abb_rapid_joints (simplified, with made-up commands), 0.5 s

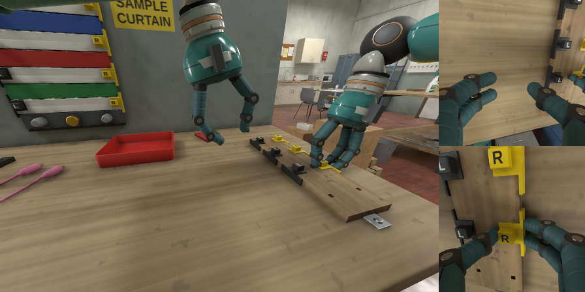R joints 71 62 -59 87 -84 82 -67, 500 -231 884, -8 26 -96, 25 -93 -27, 27, tips 0 -22 146, 12 22 147, -12 22 147. L joints 87 36 -60 94 -96 84 -2, 479 -21 966, 6 -27 -96, 25 -93 28, 37, tips 0 28 146, 12 -26 147, -12 -26 147. Torso joints 471. Base. Head 0 24. Camera 200 0 1056, 91 0 -41, 0 -100 0
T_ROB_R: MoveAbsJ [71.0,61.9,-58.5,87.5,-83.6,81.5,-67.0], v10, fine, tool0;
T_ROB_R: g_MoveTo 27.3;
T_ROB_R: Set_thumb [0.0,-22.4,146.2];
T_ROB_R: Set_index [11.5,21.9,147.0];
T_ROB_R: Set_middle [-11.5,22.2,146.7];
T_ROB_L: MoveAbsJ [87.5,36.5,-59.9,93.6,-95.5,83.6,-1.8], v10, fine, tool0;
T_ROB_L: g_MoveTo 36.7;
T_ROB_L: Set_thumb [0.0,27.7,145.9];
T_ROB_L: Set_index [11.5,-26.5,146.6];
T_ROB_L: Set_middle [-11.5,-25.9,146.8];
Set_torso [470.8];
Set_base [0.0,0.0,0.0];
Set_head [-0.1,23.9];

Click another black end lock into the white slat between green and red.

T_ROB_R: g_MoveTo 9.4;
T_ROB_R: Set_thumb [0.0,-5.7,139.8];
T_ROB_R: Set_index [11.5,9.3,142.4];
T_ROB_R: Set_middle [-11.5,10.6,143.1];
T_ROB_L: g_MoveTo 36.9;
T_ROB_L: Set_thumb [0.0,28.2,145.8];
T_ROB_L: Set_index [11.5,-26.6,146.6];
T_ROB_L: Set_middle [-11.5,-25.6,146.7];
Set_base [-0.1,0.1,0.0];
Set_head [-0.3,23.9];
